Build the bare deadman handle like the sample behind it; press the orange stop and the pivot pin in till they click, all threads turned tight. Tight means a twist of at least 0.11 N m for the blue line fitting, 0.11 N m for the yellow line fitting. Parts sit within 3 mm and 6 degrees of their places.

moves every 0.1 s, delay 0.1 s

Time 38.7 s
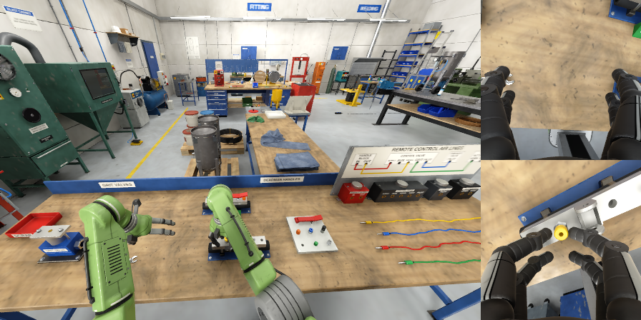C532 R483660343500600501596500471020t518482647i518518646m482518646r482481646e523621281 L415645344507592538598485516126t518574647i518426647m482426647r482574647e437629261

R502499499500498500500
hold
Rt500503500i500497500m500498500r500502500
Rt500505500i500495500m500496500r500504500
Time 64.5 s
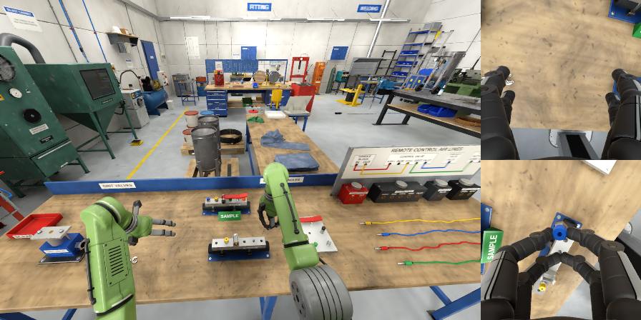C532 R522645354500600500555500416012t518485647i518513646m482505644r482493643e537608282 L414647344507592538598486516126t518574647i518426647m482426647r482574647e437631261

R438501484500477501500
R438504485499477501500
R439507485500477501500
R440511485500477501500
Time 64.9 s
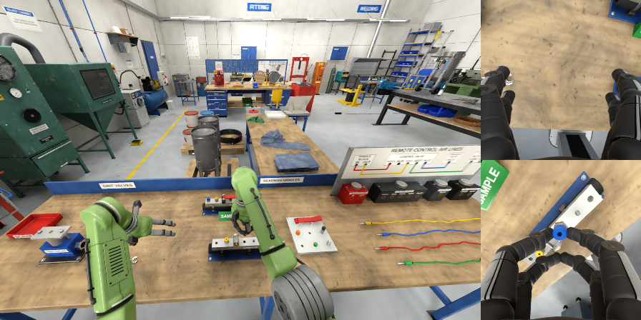C532 R496647348501600500579499438012t518485647i518513646m482505644r482493643e526609282 L414647344507592538598486516126t518574647i518426647m482426647r482574647e437631261

R445516486500479501500e475505501 Le500501501
R454521488500482501500
R468523492500487501500
R483520495500493501500
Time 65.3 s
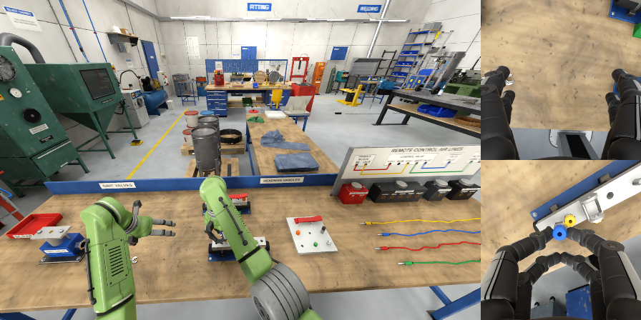C532 R475654343501600500593499463012t518485647i518513646m482505644r482493643e518612283 L415647344507592538598486516126t518574647i518426647m482426647r482574647e437631261

R494514498
R500506499501499501500
R501501499
hold
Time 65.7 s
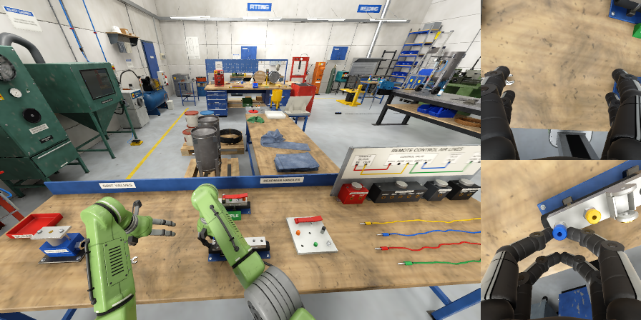C532 R472659342500600500594500467012t518485647i518513646m482505644r482493643e517614282 L415647344507592538598486516126t518574647i518426647m482426647r482574647e437631261

hold
hold
R502499499
R503499499
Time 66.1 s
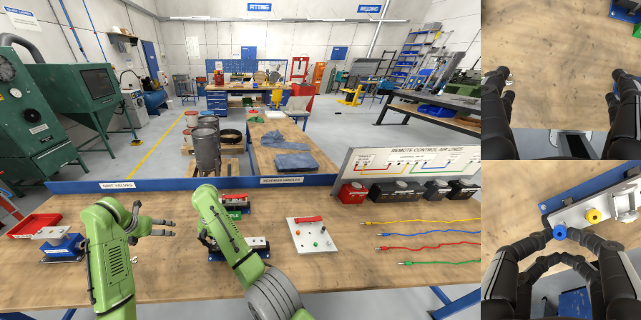C532 R472659342500600500594500467012t518485647i518513646m482505644r482493643e517614282 L415647344507592538598485516126t518574647i518426647m482426647r482574647e437631261

hold
hold
hold
R502501498500500503500t500515494i500482493m500490495r500510496
R503502498500500505500t500515493i500480492m500489494r500511495
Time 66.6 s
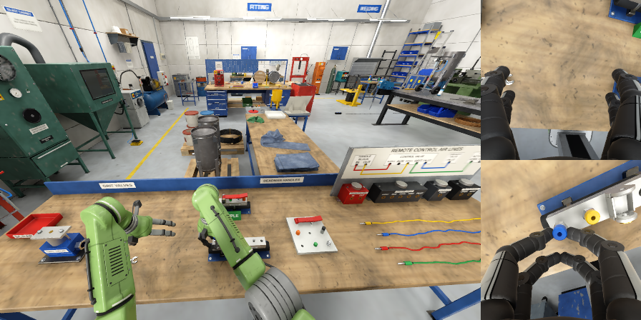C532 R472659342500600500594500467012t518485647i518513646m482505644r482493643e517615282 L415647344507592538598485516126t518574647i518426647m482426647r482574647e437631261

R503503498t500515493i500480491
R502503499t500514494i500480491
R501505499
R501504499500502500500
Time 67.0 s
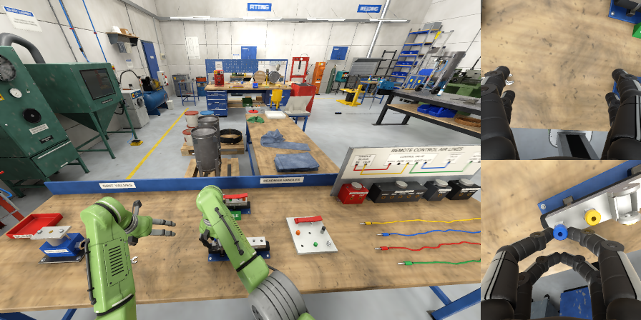C532 R472660342496600500594504467012t518486646i518514647m482505643r482493644e519617281 L415647344507592538598485516126t518574647i518426647m482426647r482574647e437631261

R499502499500507498500i500481492m500490495r500510495
R498501500500514496500
R497500502499525496500
R496500503499535498500
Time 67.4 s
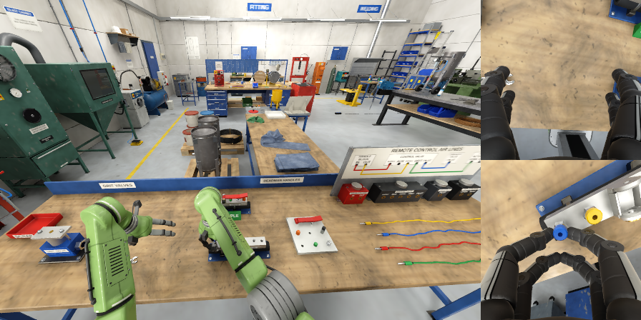C532 R472662342499600500589501454012t518486647i518514647m482505643r482493644e517615282 L415647344507592538598485516126t518574647i518426647m482426647r482574647e437631262

R496500505500546500500t500513494i500482492m500491496r500509496
R496500506501554500500
R498500508500557500500
R499500508500558500500i500481491m500490495r500510495
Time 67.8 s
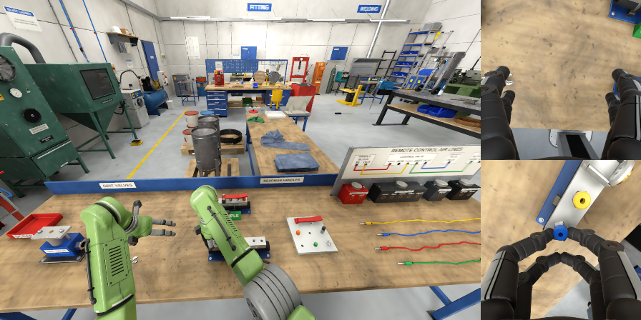C532 R469662345500600500541500409012t518486646i518514647m482505644r482493644e515610284 L415647344507592538598485516126t518574647i518426647m482426647r482574647e437631261

R501500509500559500500
R503500508500558500500t501514494i500479491m500489494r500511495e499493507
R505499508500558500500t501515494i500478490m500488494r500512494e500499506
R507500507500558500500e501501505
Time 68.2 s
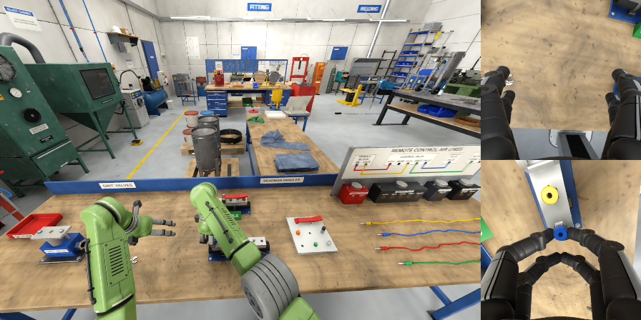C532 R469662348500600500471500404012t518486646i518514647m482505643r482494644e515606286 L415647344507592538598485516126t518574647i518426647m482426647r482574647e438631261

R509500505500558500500e503500504
R510500504500559500500e504501502
R511500502500559500500t500514494i499479491r500511495e505501501
R511499500500558500500i499480491m500489495e505502499
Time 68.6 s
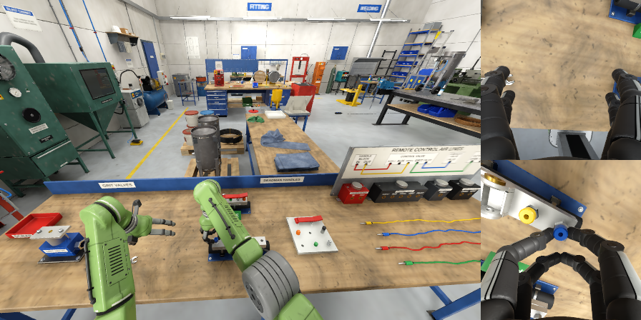C532 R472661351500600500406500466012t518486646i518514647m482505643r482494643e516606288 L415646344507592538598485516126t518574647i518426647m482426647r482574647e437631261

R511500498500558500500e505501498
R510500496500554500500
R507499496500536500500t501513494m500490495r500510495
Rt501512495i499481492r500509496
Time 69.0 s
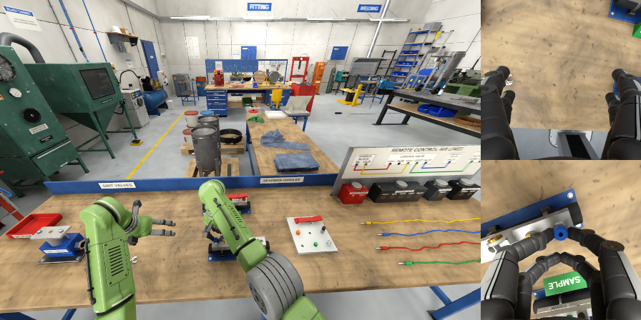C532 R476662351500600500406500535012t518486646i518514647m482505644r482494644e518606287 L415647344507592538598485516126t518574647i518426647m482426647r482574647e437631261

Ri499481492m500491496
Rt500512495i499481492
Rt500509496i499485494m500493497r500507497
R500499498t500503499i500495498m500497499r500502499
R499498497500493500500t500499500i500501500m500501500r500499500
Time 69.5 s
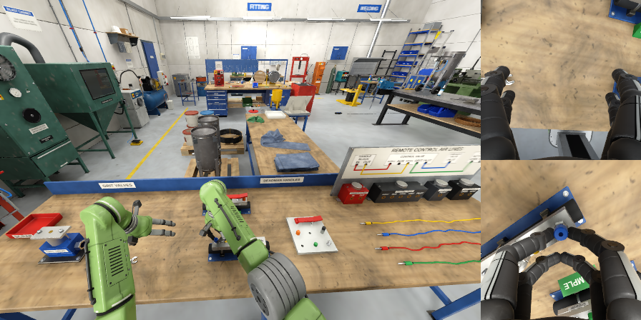C532 R476662351500600500412500547013t518486646i518515647m482505644r482493644e518606286 L415647344507592538598485516126t518574647i518426647m482426647r482574647e437631261

R496498498500473500500t500499500i500501500m500501500r500499500
R492499499500453501500t500498500i500501500m500502500r500499500
R491499499500442501500t500498500i500501500m500502500r500498500
R492499498500439500500t500496500i500503500m500503500r500497500
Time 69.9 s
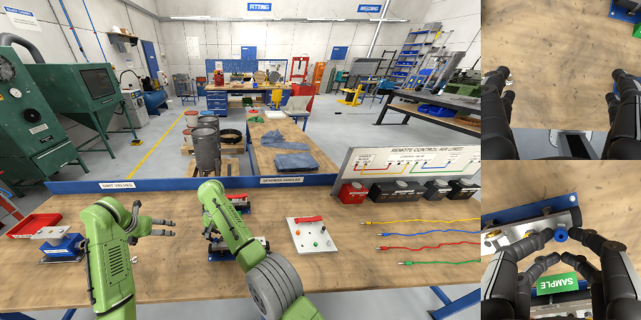C532 R474662351500600499400500494018t518483647i518517647m482507644r482491644e517608287 L415646344507592538598485516126t518574647i518426647m482426647r482574647e437631261

R493499497501439500500m500503500r500497500
R493499495500439500500t500498500m500506501r500496501
R494499492500440500500t500501500m500507502r500495502
R496499491500440501500t500501500i500500499m500507502r500494502e497513497
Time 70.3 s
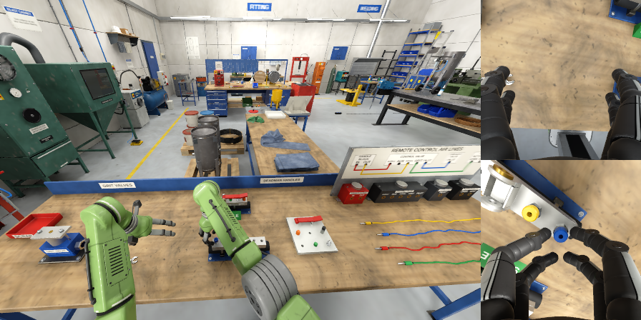C532 R470661349500600500440500420023t518481647i518520648m482513645r482487645e515611287 L415647344507592538598485516126t518574647i518426647m482426647r482574647e437631261

R498500490500440501500i500499499m500505501
R500499490500439500500m500503501r500497501
R502498490500439500500
R503500490500439500500m500501500
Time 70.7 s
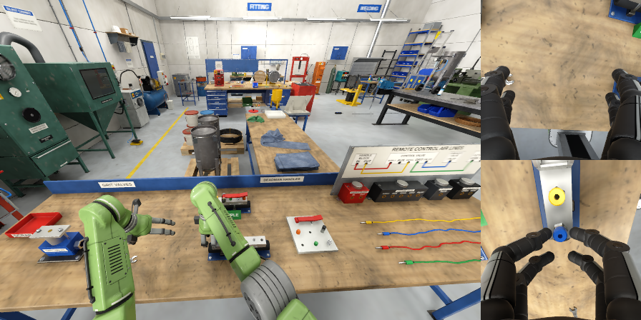C532 R470660346500600500521500402022t518481647i518519647m482518647r482482647e515615285 L415645344507592538598485516126t518574647i518426647m482426647r482574647e437630262

R505500491500440500500m500501500r500499500
R507500492500440500500
R508499494500440500500
R509499495500444500500
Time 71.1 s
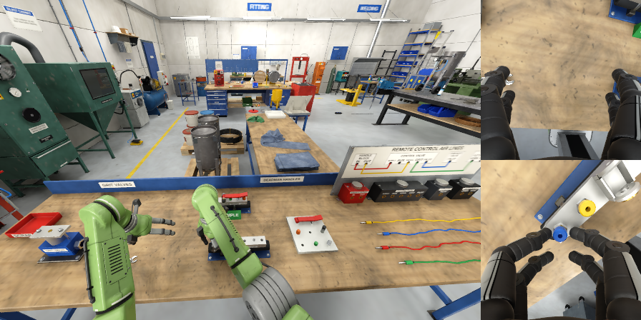C532 R471660343500600500582500442022t518481647i518519647m482518646r482482647e516619284 L415645344507592538598485516126t518574647i518426647m482426647r482574647e437630262

R506499497500463500500
R503500498500485500500
hold
hold
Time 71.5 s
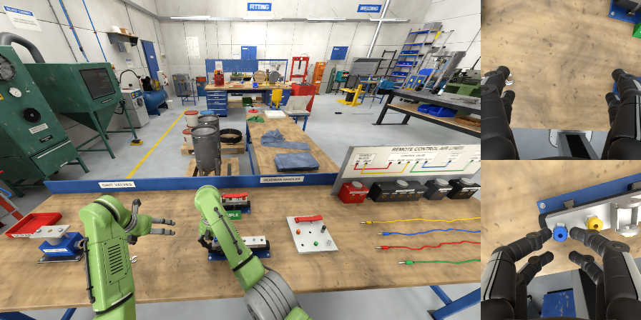C532 R473660342500600500598500482022t518481647i518519647m482519646r482481647e517622283 L415645344507592538598485516126t518574647i518426647m482426647r482574647e437630262

R501499499t500503500i500497500m500497500r500503500
Rt500505500i500495500m500495500r500505500
Ri500495500
Rt500503499i500496499m500496499r500504499
Rt500508496i500488495m500489495r500511495
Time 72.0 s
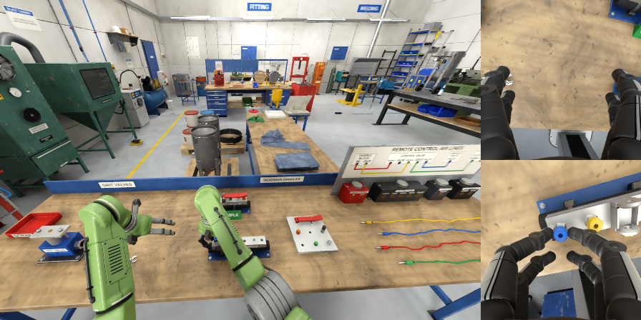C532 R473660342500600500598500482016t518484647i518516647m482514646r482486647e517621283 L415645344507592538598485516126t518574647i518426647m482426647r482574647e437630262

Rt500514493i500480490m500482491r500518491
Rr500516492
R501499499500501500500t500515493i500479490m500488494r500512494
R500499499500506500500m500488494r500512494
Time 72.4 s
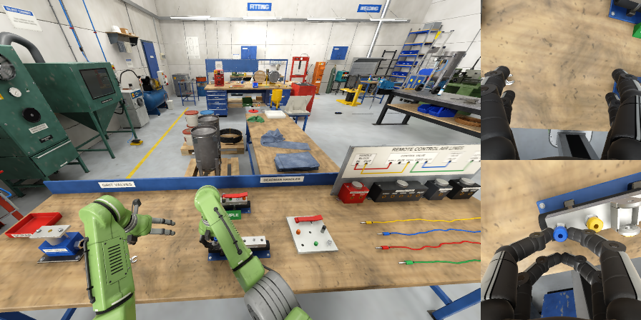C532 R473660342500600500598500482012t518486646i518514646m482506642r482494642e517622283 L415645344507592538598485516126t518574647i518426647m482426647r482574647e437630262

R498500501500525500500i500479490
R495499502500546500500
R494499504500558500500
R495500506500561500500
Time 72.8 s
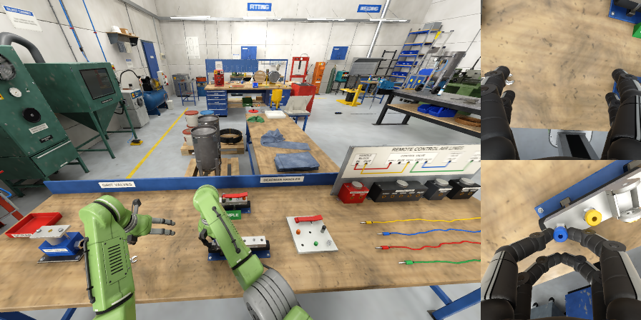C532 R472660343500600499587499451012t518486646i518514646m482506642r482494642e516619284 L415645344507592538598485516126t518574647i518426647m482426647r482574647e437630262

R497499507501561500500
R498499507501561500500
R500499508500560500500
R502499508500561500500
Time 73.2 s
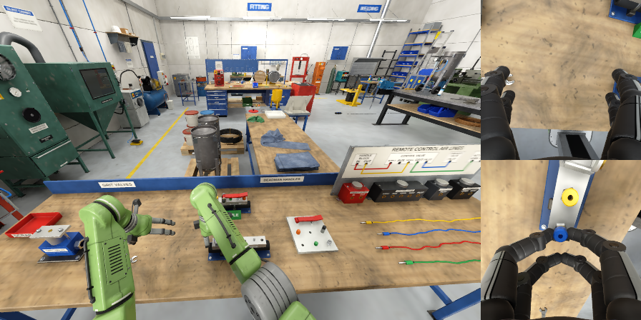C532 R470660346500600500520500402012t518486646i518514646m482506642r482494642e515614285 L415645344507592538598485516126t518574647i518426647m482426647r482574647e437630262

R504499507501560500500
R506499507501560500500e502491504
R508499505500560500500e503494504
R509499504500561500500e504492503 Le500500500
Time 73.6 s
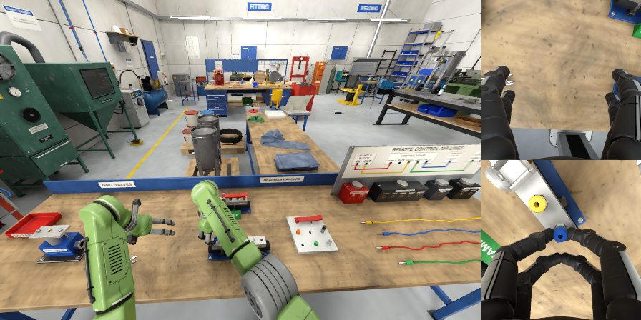C532 R470660349500600500439500420012t518486646i518514646m482506642r482494642e515609287 L415645344507592538598485516126t518574647i518426647m482426647r482574647e437630261

R510499502500561500500
R510499501501561500500
R510499498501560500500e505498498
R510499497500556500500e505501498
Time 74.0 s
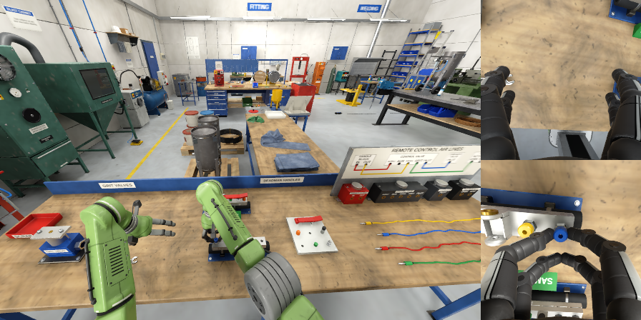C532 R474662351500600500400500495012t518486646i518514646m482506642r482494642e517606287 L415647344507592538598485516126t518574647i518426647m482426647r482574647e437631261

R507499497500537500500e503500499
R503499498500515500500e501497500 Le500500501
hold
hold
